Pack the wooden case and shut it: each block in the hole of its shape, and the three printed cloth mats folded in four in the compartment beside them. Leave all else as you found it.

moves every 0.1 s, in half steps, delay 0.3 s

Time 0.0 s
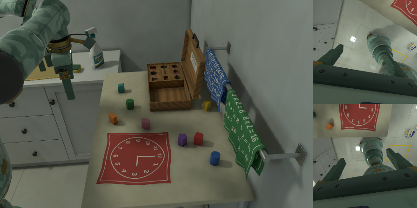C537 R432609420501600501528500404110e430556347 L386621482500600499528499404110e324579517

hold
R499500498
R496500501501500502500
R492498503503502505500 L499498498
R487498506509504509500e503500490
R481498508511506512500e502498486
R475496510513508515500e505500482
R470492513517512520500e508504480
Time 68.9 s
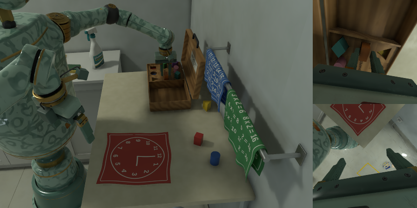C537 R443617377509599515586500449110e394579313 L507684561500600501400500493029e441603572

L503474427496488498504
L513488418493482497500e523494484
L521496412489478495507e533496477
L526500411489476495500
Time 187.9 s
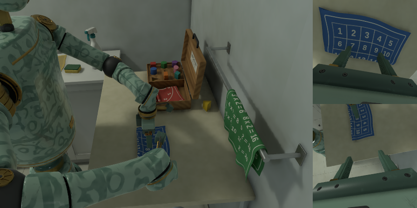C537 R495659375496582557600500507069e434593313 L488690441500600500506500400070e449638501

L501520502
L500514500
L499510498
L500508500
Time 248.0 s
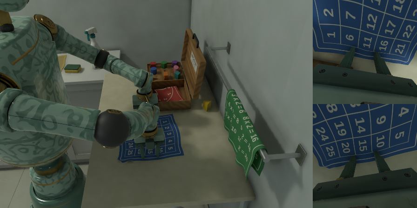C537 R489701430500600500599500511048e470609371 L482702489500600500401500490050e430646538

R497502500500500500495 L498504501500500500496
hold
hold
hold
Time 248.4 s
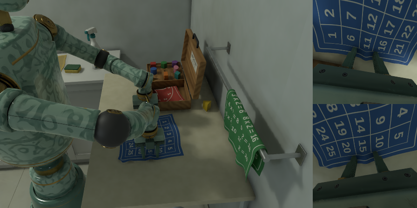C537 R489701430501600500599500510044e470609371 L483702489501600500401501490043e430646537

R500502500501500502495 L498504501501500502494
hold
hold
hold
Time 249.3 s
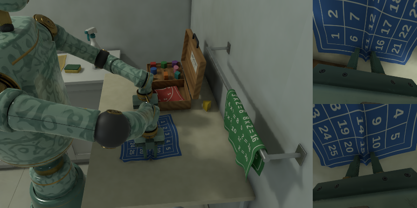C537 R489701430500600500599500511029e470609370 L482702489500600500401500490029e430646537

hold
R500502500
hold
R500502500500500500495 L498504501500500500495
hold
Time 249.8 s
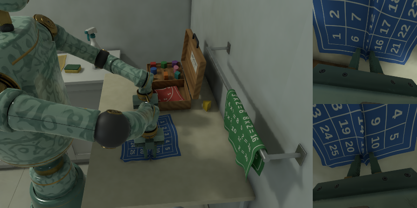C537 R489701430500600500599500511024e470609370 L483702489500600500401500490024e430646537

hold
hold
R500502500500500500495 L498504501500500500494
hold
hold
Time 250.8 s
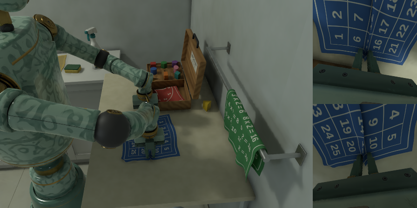C537 R489701430501600500599499510008e470609370 L482702489501600500401501490010e430646538

R500502500500500500495 L497504500500500500495
L497504500500500500495
hold
hold
hold
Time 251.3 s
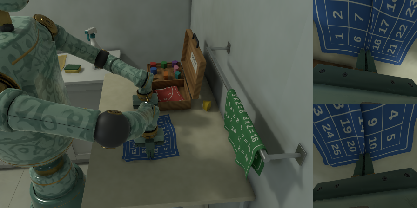C537 R489701430501600500599499510003e470609370 L482702489500600500401500490003e430646538

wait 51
R500498500 L500500500
R500494500 L500496500
R502484499 L502486499
R502476499 L503476500
R502470499 L504470499
R502466499 L504466499
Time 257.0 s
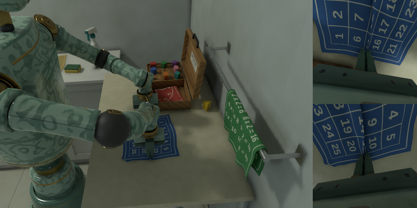C537 R489700430501600500599499510003e470608370 L483701489500600500401500490003e430646538

R503466498 L504464499e510490500
R505466497 L506464498
R508466497499500498500 L510464498500500497500
R512464496499502496500 L515464497499500496500
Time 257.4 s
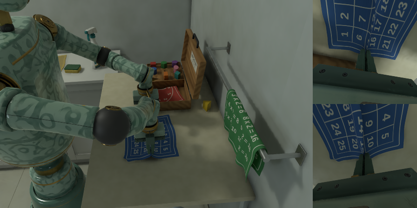C537 R489694429501600500599499510003e470604369 L484695489500600500401500490003e432643539

R515464497501502494500 L518464497501502494500
R519462496500502493500 L522464497501502492500
R522464497500502493500e499470496 L524464496501502492500
R524464496500502490500 L524464496501502492500
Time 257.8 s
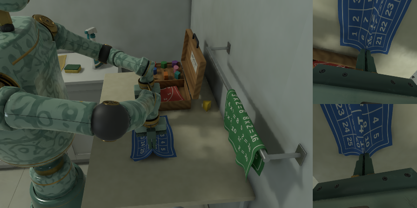C537 R492686429503600500599497510003e470599367 L486687488503600500401503490003e435640539

R524464496500502490500 L525464497500502490500
R524464496500502490500 L525464497500502490500
R527468496502502489500 L529468497499502488500
R531474495502502486500 L531474495501502487500
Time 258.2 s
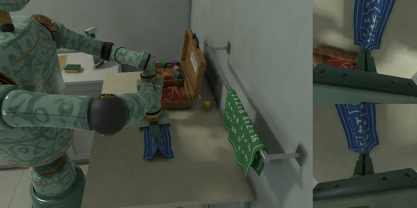C537 R497678428509600500599491508003e470593365 L492679487509600501401509492003e438636538

R535480495501500484500 L535478495501502484500
R535484495500500483500 L538482495500500483500
R532486497500500483500 L534488496501500484500
R528488498500500486500 L529490497502500486500
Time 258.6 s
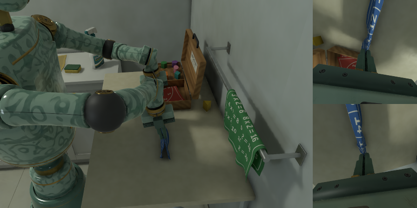C537 R503671427518598501598481507003e470589364 L499672486518598501402518493003e441634537

R520492498500500490500 L520492498500500490500
R513496498501500494500 L513494498500500493500
R506498498500500497500
hold
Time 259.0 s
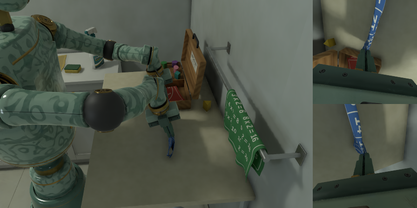C537 R510669426529596502595471507003e469588363 L506670486528596502404529494003e442634535

hold
hold
hold
hold
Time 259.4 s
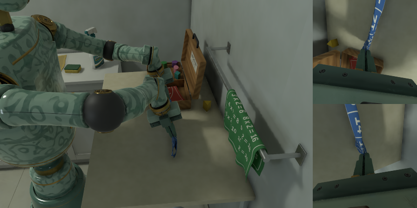C537 R511669426531595502595469507003e469588363 L507670485531595502405531494003e442634535

hold
hold
hold
hold
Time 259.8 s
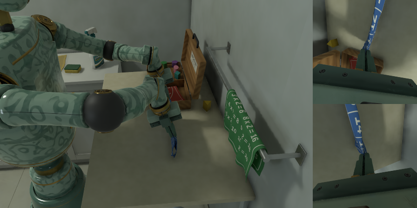C537 R511669426531595502595469507003e469588363 L507670486531595502405531494003e442634535

hold
hold
hold
hold
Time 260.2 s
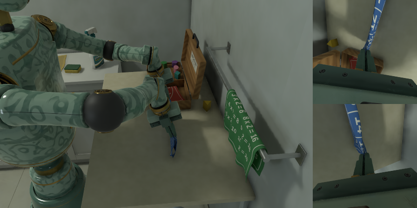C537 R511669426531595502595469507003e469588363 L507670486531595502405531494003e442634535

hold
hold
hold
hold
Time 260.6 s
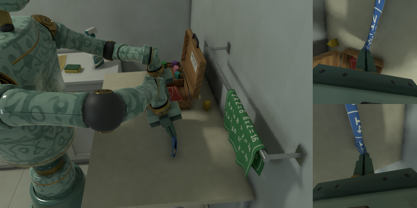C537 R511669426531595502595469507003e469588363 L507670486531595502405531494003e442634535

hold
hold
hold
R497502500500500497500 L500502500500500497500
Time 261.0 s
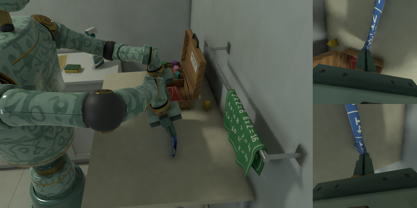C537 R511669426531595502595469507003e469588363 L507670486531595502405531494003e442634535

R497508500501500494500 L497508500500500493500
R496516498500500490500 L496516501500500490500e482522503
R493522500500500486500 L494520499501500487500
R490526500500500483500 L492526499500500483500
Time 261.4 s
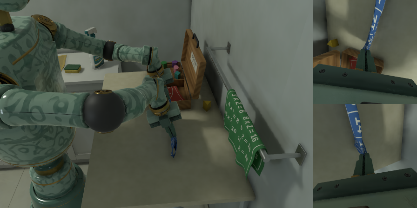C537 R511669426532595502594468507003e469589363 L507670485532595502405532494003e442634535

R489528498502500482500 L488528501502498482500
R486526500503500483500 L486526500501498484500
R480524499501500487500 L482524498500500486500
R477520499500500490500 L479520498501500487500
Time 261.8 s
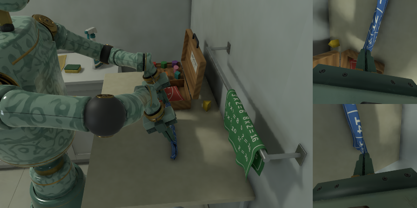C537 R510674426542591502590458507003e469591362 L506675485542591503409542494003e437639536

R474518498500500490500e500512500 L476520500500500490500
R474518498500500490500e500512500 L474518498501500492500
R474518498501500492500e500516503 L474518498501500492500
R474518498500500493500 L474518498501500492500
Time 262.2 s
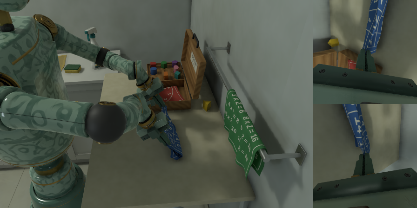C537 R506680426551586504586449506003e469596361 L502680485551586504414551494003e431644539

R473518497499500491500 L473518500501500492500
R473518497500500490500 L474518498499500491500
R474518498501500492500 L476518500499500491500
R474518498501500492500 L476518500501500492500
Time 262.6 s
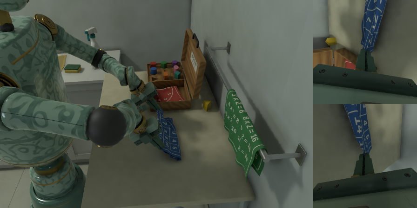C537 R500684425556583504582444506003e469599362 L496685485556582504418557495003e425647541

R477516499500500490500 L477516499501500492500
R477516499500500490500 L477516499500500490500
R479516498500500490500 L477518499500500490500
R479518498500500490500e492540499 L480518499500500490500
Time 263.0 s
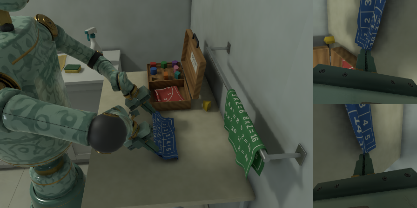C537 R495688425562578505578438505003e469604362 L491689484562579504422562495003e420649543

R479518498500500490500e487550492 L480518499502498489500
R479516498500500490500e487544495 L480516499500498490500
R479516498500500490500 L479516498500500490500
R480518499500500490500 L479518498500500490500
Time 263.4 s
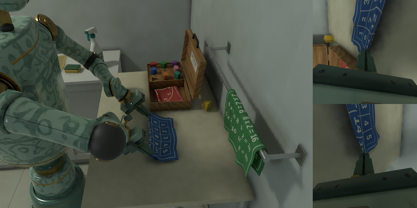C537 R490692425568573505573432505003e468611362 L486693484567574504427568495003e415652544

R480518499500500490500 L480516499500500490500
R482514498500500490500 L483514500501500492500
R484512499501500492500 L484512499501500492500
R489508498 L487510499
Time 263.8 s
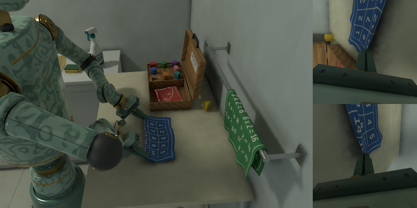C537 R486696424573568505568427505003e465620362 L482696484573568505432573495003e410654545

R492506499500500497500 L493506500500500497500
hold
L498500501
hold
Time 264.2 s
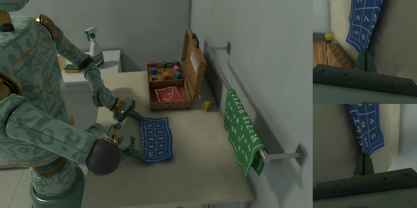C537 R483698424576565506564424504003e463625363 L479699483576565505435576496003e406655545

hold
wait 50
R499498498500500500510 L500498500500500500505
R497498500500500500505 L497498500
R497498500 L497498500500500500507
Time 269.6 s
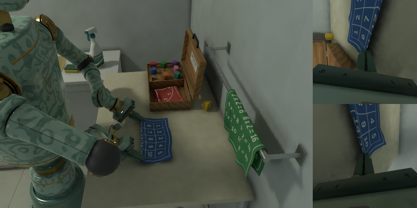C537 R483698424577564506564423504003e463626363 L479699484576564505436576496003e406655545

R497496500500500500507 L496496501
R496496498498502501510 L495496503500500500503
R494496492 L493496507
R490496485500500503500e494502477 L490496514500500503500
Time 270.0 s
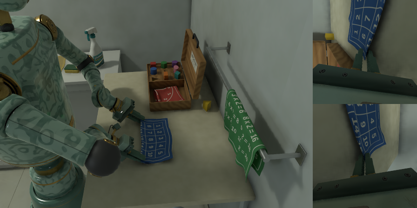C537 R482698424576564506564423504005e463626363 L478699484576564505436576496013e406655545

R486498476500500507500e488504462 L484496523500500507500
R485496469500500507500 L481496528500500507500
R485492469500502510500 L482492527500502510500
R488486472499504513507 L486488525499504513507
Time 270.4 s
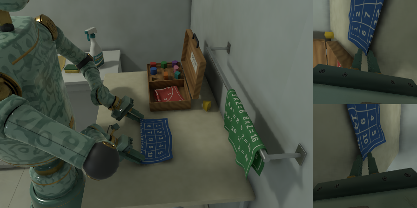C537 R481697421575566505566425505015e462626360 L476698486575566505434575495015e405654547

R495476479500508517500 L493478522500508517500
R502468486501512519507 L500468514501512522512
R507464495502516523500 L508462504502516523500
R507462503503518525505 L514460495502520523504
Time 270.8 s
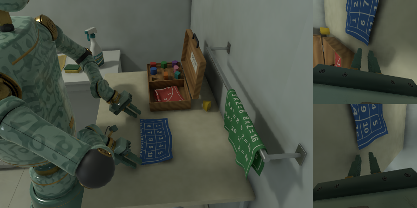C537 R478695415569572503572431503022e460624352 L473696492569572503428569497022e403649553

R504466509505522521500 L518466490503524522500
R503474515510524518504 L521474485505526521503
R503480518512526514500e510482515 L525480480505528518500
R501486519512528514504 L529484475506528515503
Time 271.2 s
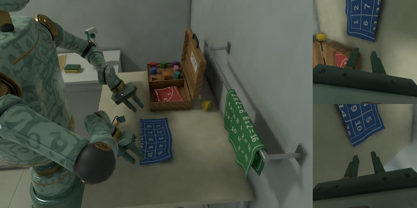C537 R479687414556583497583444492034e462616350 L475688492556583496418556508033e409642558

R499488520514528512500 L530488477508528514500
R499490520512528511504 L530488477508530514503
R499488520512528511500 L528486478506530515500
R498488521514528512504 L528486478506530515503
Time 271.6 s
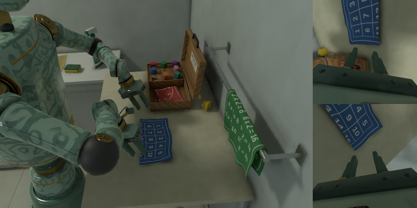C537 R479683418545589494585456470042e464612353 L481684488543590490415544528039e419638556

R498488521514528512500 L528486478508530514500
R499488523514528512503 L528486478508530514503
R499490523512526511500 L528488478508528514500
R500490524514526510500 L527490476506528513500
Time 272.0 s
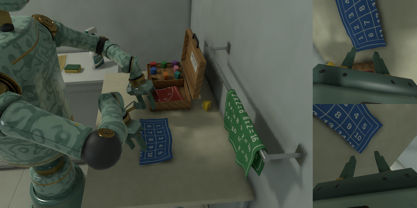C537 R479681423536593495579467448050e466611356 L488682483529595487419532549045e429634550

R501494526513528508500 L525492473508530511500
R502498530512530506500 L521496471509532509500
R501502536510530503500 L518500470507532507500
R502504538510530500503 L516506467508530504500
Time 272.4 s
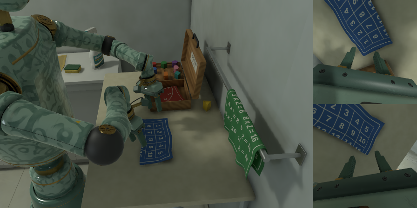C537 R479679428527596498568479430053e467610358 L494679478515598487429520568048e439631542

R503506539510530500500 L515508465507532503500
R504508541510530500500 L514508464507532503500
R504508541509530499500 L514508464507532503500
R504508541509530499500 L514510464508532501500
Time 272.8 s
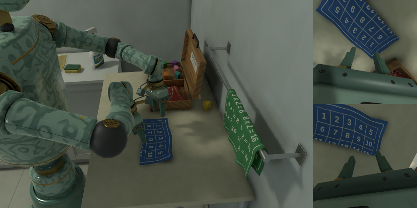C537 R480680436525597500551487415056e468611364 L499680471507599491447512584048e447629532

R504508541509530499500 L515508465507532500500
R503508539509530499500 L514508464506532501500
R503506535509528499500 L511508468507528503500
R502506530509522499500 L510506473506524501500
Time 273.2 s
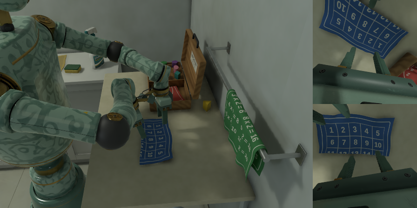C537 R481682445525597500529493405056e469613373 L502683463503600495470506595048e451629520

R502504523506516498500 L506504481503518500500
R500502514503510500500 L504502488503510500500
R500500507
L502500499500502500500
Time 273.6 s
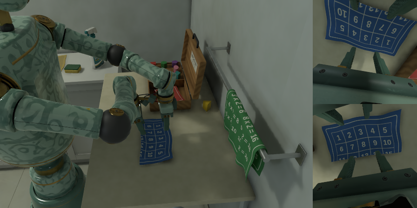C537 R482683453526597502510499401056e469615380 L505684457500600499490501599048e454628509

hold
hold
R499502498 L498502501
R499508498 L498508501
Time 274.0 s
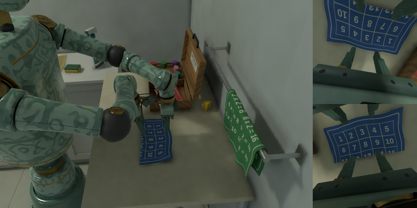C537 R482684454525597502507500400056e469615382 L505685456500600500493500600048e455627507

R500516497 L498518501500498500500
R500524497500500500497 L498524501
R502530499 L498530501
R502532499500498497500 L498534501499498498500
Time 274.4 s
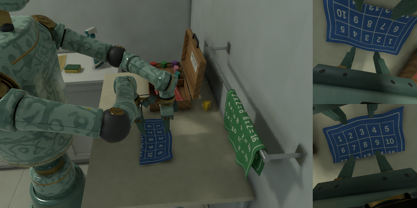C537 R482685454525597502507500400056e468616382 L505686456500600500493500600048e454628507

R502534496 L500536503
R502532496500498500500 L500536503502498499500
R500528497 L500530503
R500524497500498500497 L498524501500498500500
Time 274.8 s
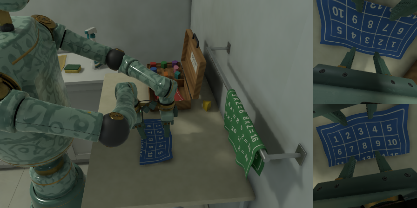C537 R482692453526597502508500400053e467620382 L505693456500600499492501600048e453631505

R499520498 L498520501
R500514500 L499516498
R500510500 L500510500
R497508500 L500506500
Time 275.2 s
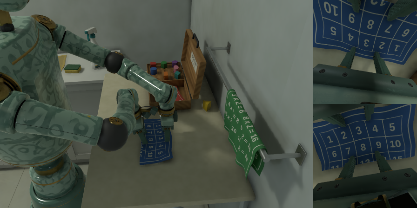C537 R483698453526597502510499400050e466624382 L505700457500600500490500600048e452633504

R497508500 L500504500
L500504500
hold
hold
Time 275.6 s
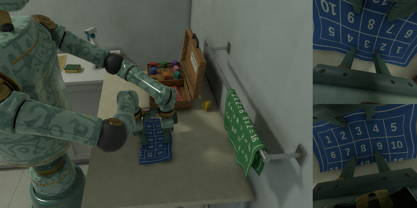C537 R483700453526597502510499400049e465625382 L505702457500600500490500600048e451634503

hold
R500502500
R500504500500500500494 L500504500500500500496
hold
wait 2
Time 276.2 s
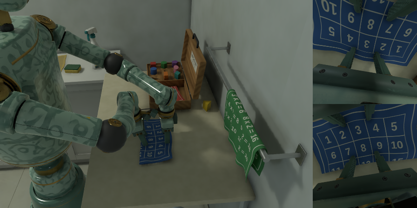C537 R483700453526597502509499400050e465626382 L505702457500600500490500600048e451634502

R500504500500500500495 L500504500498500501494
hold
hold
R500504500500500500494 L500504500500500500495
hold
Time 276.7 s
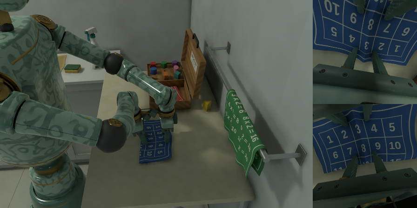C537 R483700453526597502509499400039e465626382 L505702457500600500490500600039e451634502

hold
R500504500501500502495 L498504501500500500494
hold
hold
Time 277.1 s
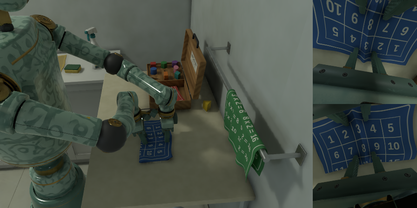C537 R483700453526596502510499400034e465626382 L505702457500600500490500600034e451634502

R499504498500500500494 L500504500498500501495
hold
hold
R498504501500500500495 L500504500500500500495
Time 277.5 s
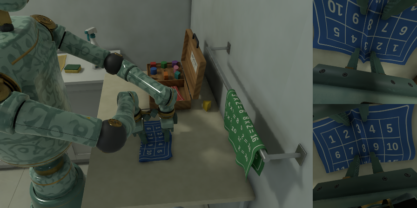C537 R483700453526597502510500400029e465626382 L505702457500600501491499600028e451634502

hold
hold
R500504500501500502495 L498504501500500500494
hold
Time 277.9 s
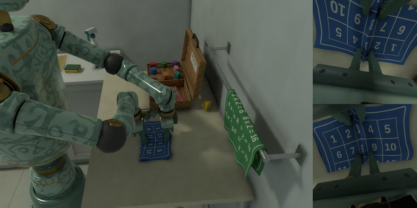C537 R483700453526596502510500400019e465626382 L505702457500600500491500600019e451634502

hold
R498504501500500500495 L500504500500500500495
hold
hold
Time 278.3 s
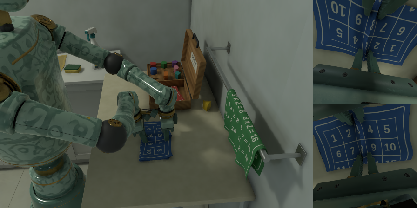C537 R483700453526597502510500400014e465626382 L505702457500600500491500600014e451634502

R500504500500500500495 L498504501500500500495
R500504500500500500495
R499504498
hold
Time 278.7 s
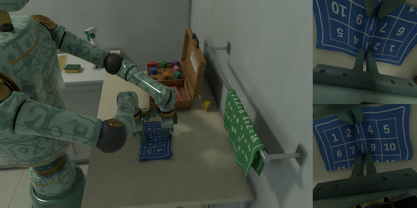C537 R483700453526597502510500400009e465626382 L505702457500600500491500600008e451634502

hold
R499504498501500502490
hold
hold
hold
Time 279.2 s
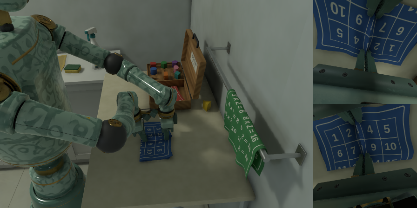C537 R483700453526596502510500400003e465626382 L505702457500600500491500600004e451634502

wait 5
R499502498 L500502503
R500498500 L500498503
R500490500 L500490500
R500482500 L500482500
R499476498 L498476501
R499474498 L498474501
